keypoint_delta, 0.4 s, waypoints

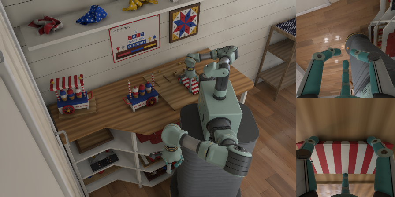R 261 1370 1618, 0 100 1, 1 -1 100, 137, tips 0 -81 146, 63 31 149, -68 38 147. L 60 1116 718, 0 100 0, -70 0 72, 30, tips 0 23 147, 20 -11 146, -20 -12 147. Base. Camera 1395, -3 68 73, 100 4 0

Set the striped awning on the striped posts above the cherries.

R498449499489499516512500484t500505502i488499502m517491504 L500500500497500504503500498t500500500i500500500m501500500 B500500500
